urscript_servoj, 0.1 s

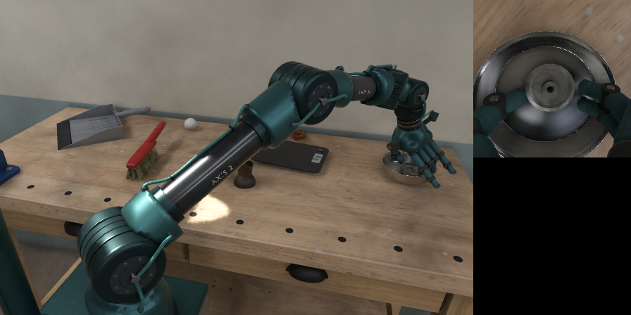R joints 42 56 50 8 54 85, 622 -581 33, 20 -28 -94, -70 -71 7, 54, tips 0 -37 132, 35 98 133, 12 35 135, -12 35 134, -35 100 132. Camera -395 -315 562, 85 22 -48, 25 -97 0
servoj([0.7316, 0.9785, 0.8734, 0.1349, 0.9440, 1.4872])
rq_move(146)
set_thumb([0.000, -0.037, 0.132])
set_index([0.035, 0.098, 0.133])
set_middle([0.012, 0.035, 0.135])
set_ring([-0.012, 0.035, 0.134])
set_little([-0.035, 0.100, 0.132])

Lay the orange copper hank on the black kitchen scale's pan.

servoj([0.7211, 0.9345, 0.8610, 0.1457, 0.9804, 1.4767])
rq_move(131)
set_thumb([0.000, -0.042, 0.139])
set_index([0.035, 0.102, 0.129])
set_middle([0.012, 0.040, 0.141])
set_ring([-0.012, 0.039, 0.140])
set_little([-0.035, 0.103, 0.129])
